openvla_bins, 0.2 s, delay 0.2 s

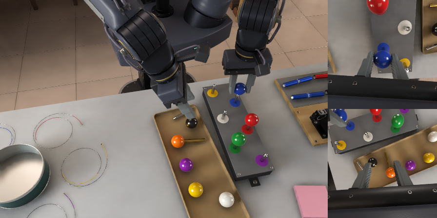R 61 -10 647, 45 55 71, -1 79 -61, 45. L 210 -57 752, 4 64 76, -100 4 2, 33. Camera 664, 0 -60 -80

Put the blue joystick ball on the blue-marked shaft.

128 128 128 128 128 128 104 128 130 130 128 129 129 0
